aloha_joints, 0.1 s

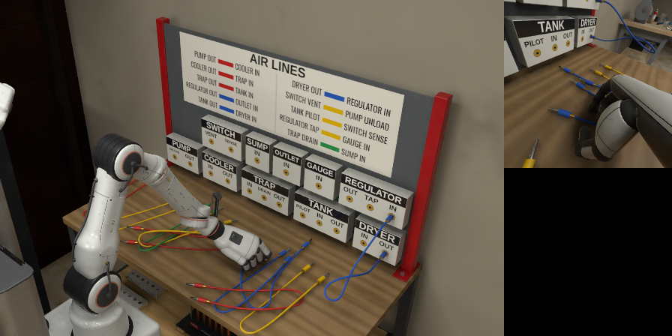R joints 0 17 131 -102 34 159, 608 -96 0, 41 11 -91, 26 -97 0, 25, tips 24 34 155, 23 99 157, 9 62 105, -14 57 94, -31 56 84. Torso joints 438. Base. Camera -509 -989 1251, 66 53 -53, 62 -78 0
[0.002, 0.292, 2.291, -1.774, 0.597, 2.772, 0.18, 0.024, 0.034, 0.155, 0.023, 0.099, 0.157, 0.009, 0.062, 0.105, -0.014, 0.057, 0.094, -0.031, 0.056, 0.084, 0.438, 0.000, 0.000, 0.000]

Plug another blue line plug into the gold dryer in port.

[0.002, 0.260, 2.292, -1.720, 0.597, 2.711, 0.18, 0.024, 0.035, 0.155, 0.024, 0.099, 0.157, 0.009, 0.062, 0.105, -0.014, 0.057, 0.094, -0.030, 0.055, 0.085, 0.438, 0.000, 0.000, 0.000]
